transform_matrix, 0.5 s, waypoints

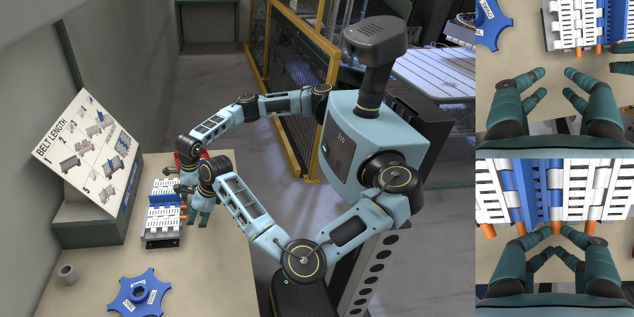R 570 -118 65, 6 -1 -100, -5 -100 0, 10, tips 18 -11 131, 19 15 132, -19 6 131, -19 -7 130. L 547 51 132, 30 -15 -94, -15 -98 11, 26, tips 19 21 131, 19 -21 131, -19 -21 131, -19 21 131. Base. Camera 504 678 816, -11 -80 -60, -99 13 1
right matrix: 0.997 -0.050 0.060 0.570 -0.050 -0.999 -0.006 -0.118 0.060 0.003 -0.998 0.065; gripper: 0.010; thumb: 0.018 -0.011 0.131; index: 0.019 0.015 0.132; middle: -0.019 0.006 0.131; ring: -0.019 -0.007 0.130
left matrix: 0.941 -0.150 0.303 0.547 -0.108 -0.983 -0.149 0.051 0.320 0.107 -0.941 0.132; gripper: 0.026; thumb: 0.019 0.021 0.131; index: 0.019 -0.021 0.131; middle: -0.019 -0.021 0.131; ring: -0.019 0.021 0.131
base: 0.000 0.000 0.000

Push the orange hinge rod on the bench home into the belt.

right matrix: 0.992 -0.017 0.127 0.555 -0.021 -0.999 0.030 -0.152 0.127 -0.032 -0.991 0.113; gripper: 0.029; thumb: 0.018 -0.022 0.131; index: 0.019 0.023 0.131; middle: -0.019 0.021 0.131; ring: -0.019 -0.021 0.131
left matrix: 0.941 -0.149 0.305 0.547 -0.108 -0.983 -0.150 0.051 0.322 0.109 -0.941 0.132; gripper: 0.027; thumb: 0.019 0.022 0.131
